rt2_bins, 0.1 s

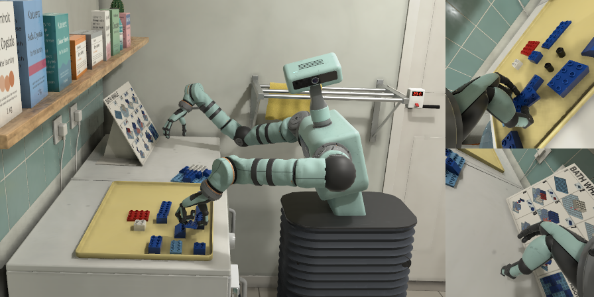R 639 -413 927, -1 0 -100, 86 51 -1, 64, tips 13 1 104, 18 78 105, 3 78 105. L 537 399 893, 0 0 -100, -99 12 0, 16, tips 14 -19 91, 14 -58 91, 5 -37 54. Base. Camera 497 1696 1527, -3 -95 -30, -100 2 4

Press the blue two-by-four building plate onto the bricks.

0 128 128 128 128 128 128 51 128 128 128 128 128 128 128 128 128 129 106 132 128 128 107 250 128 128 128 128 128 128 128 128 128 128 128 128
